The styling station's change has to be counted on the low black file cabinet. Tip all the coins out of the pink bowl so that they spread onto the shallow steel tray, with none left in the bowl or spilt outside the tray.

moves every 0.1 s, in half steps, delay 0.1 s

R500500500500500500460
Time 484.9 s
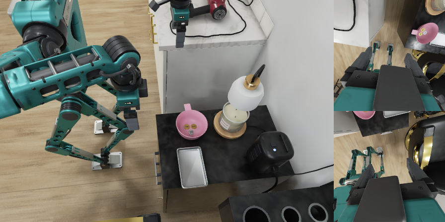C558 R477636335500600500512500401094e414576298 L510641422500600500512500401094e474597485

R502506499499502498460
R508518497499504496460
R514536493500508490460
R522556490500514486461
R529570490499520481500
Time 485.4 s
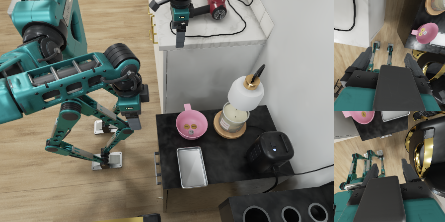C558 R480643334507600499505499400058e414578297 L510641422500600500512500401094e474597485

R534582489499524477500
R536584492499524474500
R537582497498524472500
R537578504498524472500
R534574511499524474500
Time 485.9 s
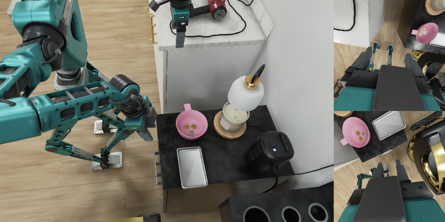C558 R490666332529595494482499402037e420586294 L510641422500600500512500401094e474597485

R532568519499526474500
R533562523499526474500
R532556529498524472500
R533552533498526472500e511692512
R532548539498526472500e512682535
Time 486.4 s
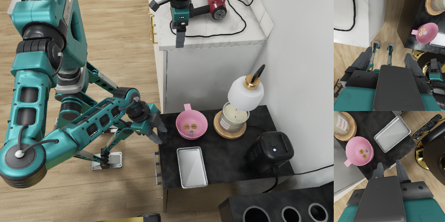C558 R499683339549586484460506409037e427625291 L510641422500600500512500401094e474597485

R531542544496526473500e516656552
R532536546496524473500
R533530545499524474500
R531522542497524475500
R527514535497520478500
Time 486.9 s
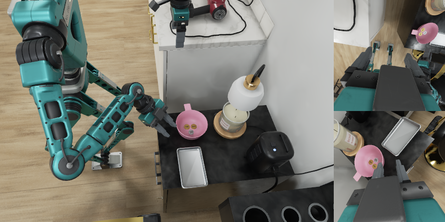C558 R508693353563570467440517422037e432659308 L510641422500600500512500401094e474597485

R521510527499514484500
R514506517499510488500
R508504509500506493500
hold
hold
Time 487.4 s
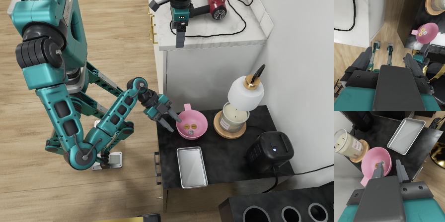C558 R511694356566565463437521426037e434666315 L510641422500600500512500401094e474597485

R500500500
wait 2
R505506497
R512514492
R521524488
R527532486
R530534484
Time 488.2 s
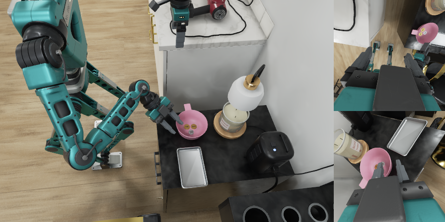C558 R515699353566565462437521426037e434666315 L510641422500600500512500401094e474597485

R529532485
R521524488
R513514494
R505506497
hold
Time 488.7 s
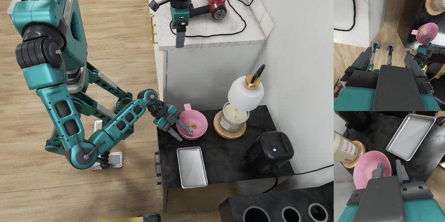C558 R520705351566565463437521426037e435666316 L510641422500600500512500401094e474597485

hold
R500500500500500500463
hold
hold
hold
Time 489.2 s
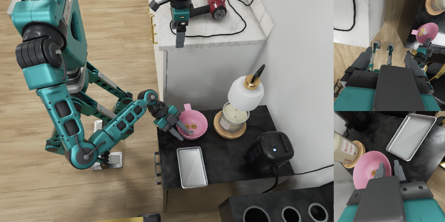C558 R520705351566565463437521426014e435666316 L510641422500600500512500401094e474597485

hold
hold
hold
R500492500
R500484500e507492493
